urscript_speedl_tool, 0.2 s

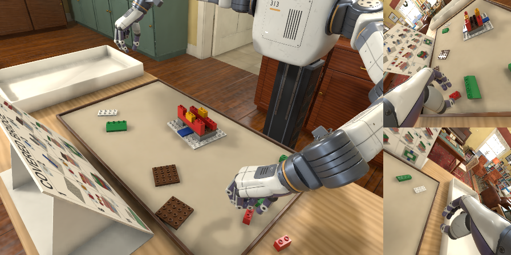R -223 338 968, 0 100 1, -86 0 -52, 17, tips 15 30 124, 24 63 125, 7 63 125, -10 40 66, -21 39 60. L 139 462 357, 0 100 1, 89 1 -45, 27, tips 15 -25 124, 24 -68 125, 7 -67 125, -10 -41 66, -22 -39 60. Base. Camera 519, 2 59 81, 100 -3 0

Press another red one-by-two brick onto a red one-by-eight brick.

speedl(in_tool([0.000, 0.000, 0.000, 0.00, 0.00, 0.00]), a=5) # right
rq_move(209) # right
set_thumb([0.000, 0.000, 0.000]) # right
set_index([0.000, 0.000, 0.000]) # right
set_middle([0.000, 0.000, 0.000]) # right
set_ring([0.000, 0.000, 0.000]) # right
set_little([0.000, 0.000, 0.000]) # right
speedl(in_tool([-0.001, 0.003, 0.010, 0.00, 0.00, 0.00]), a=5) # left
rq_move(183) # left
set_thumb([0.000, 0.000, 0.000]) # left
set_index([0.000, 0.000, 0.000]) # left
set_middle([0.000, 0.000, 0.000]) # left
set_ring([0.000, 0.000, 0.000]) # left
set_little([0.000, 0.000, 0.000]) # left
set_base([0.000, 0.000, 0.00])
